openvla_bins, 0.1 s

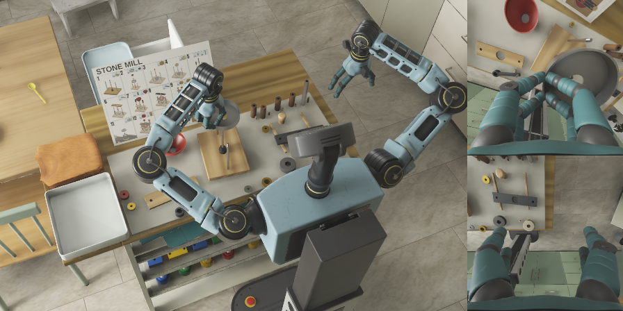R 386 -232 1771, 0 55 83, 93 -31 21, 112, tips 19 -66 131, 19 66 131, -19 66 131, -19 -66 131. L -74 -108 1739, -1 53 85, 71 -59 38, 0, tips 18 6 129, 19 -5 130, -19 -5 130, -19 7 130. Base. Camera 1649, 1 -55 -83

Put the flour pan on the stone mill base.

128 128 128 128 128 128 255 128 128 128 128 128 128 128 128 128 128 128 128 128 131 134 128 128 128 0 128 128 128 128 128 128 128 128 128 128 128 128 128 128 128
